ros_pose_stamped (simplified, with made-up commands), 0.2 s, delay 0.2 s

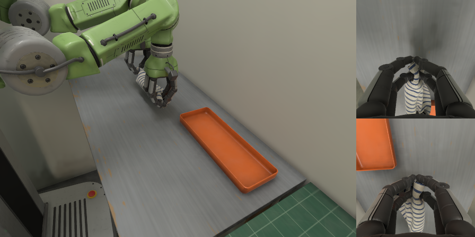R 439 -45 83, 0 0 -100, -100 -10 0, 0, tips 19 -5 147, 18 8 148, -18 6 145, -18 -10 145. L 424 163 87, 0 0 -100, 100 10 0, 0, tips 18 3 148, 18 -12 148, -18 -7 145, -18 9 145. Base. Camera 256 -575 448, 34 71 -61, 92 -37 7
right_pose: {position: {x: 0.4386, y: -0.0446, z: 0.0832}, orientation: {x: -0.740, y: 0.672, z: 0.000, w: 0.002}}
right_gripper: {position: 0.0000}
right_thumb: {thumb_x: 0.0189, thumb_y: -0.0054, thumb_z: 0.1474}
right_index: {index_x: 0.0184, index_y: 0.0082, index_z: 0.1483}
right_middle: {middle_x: -0.0184, middle_y: 0.0064, middle_z: 0.1452}
right_ring: {ring_x: -0.0184, ring_y: -0.0098, ring_z: 0.1450}
left_pose: {position: {x: 0.4238, y: 0.1630, z: 0.0868}, orientation: {x: 0.672, y: 0.740, z: 0.001, w: 0.001}}
left_gripper: {position: 0.0000}
left_thumb: {thumb_x: 0.0183, thumb_y: 0.0028, thumb_z: 0.1477}
left_index: {index_x: 0.0184, index_y: -0.0123, index_z: 0.1479}
left_middle: {middle_x: -0.0184, middle_y: -0.0071, middle_z: 0.1452}
left_ring: {ring_x: -0.0184, ring_y: 0.0091, ring_z: 0.1451}
base: {forward: 0.0000, left: 0.0000, turn_left: 0.000}

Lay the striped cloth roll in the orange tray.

right_pose: {position: {x: 0.4597, y: -0.1297, z: 0.0898}, orientation: {x: -0.743, y: 0.669, z: 0.002, w: 0.002}}
right_thumb: {thumb_x: 0.0180, thumb_y: 0.0145, thumb_z: 0.1371}
right_index: {index_x: 0.0184, index_y: -0.0209, index_z: 0.1313}
right_middle: {middle_x: -0.0184, middle_y: -0.0159, middle_z: 0.1329}
right_ring: {ring_x: -0.0184, ring_y: 0.0124, ring_z: 0.1345}
left_pose: {position: {x: 0.4415, y: 0.0776, z: 0.0933}, orientation: {x: 0.669, y: 0.743, z: 0.000, w: 0.000}}
left_thumb: {thumb_x: 0.0183, thumb_y: -0.0171, thumb_z: 0.1357}
left_index: {index_x: 0.0184, index_y: 0.0167, index_z: 0.1328}
left_middle: {middle_x: -0.0184, middle_y: 0.0140, middle_z: 0.1332}
left_ring: {ring_x: -0.0184, ring_y: -0.0118, ring_z: 0.1341}
base: {forward: 0.0001, left: 0.0000, turn_left: 0.000}
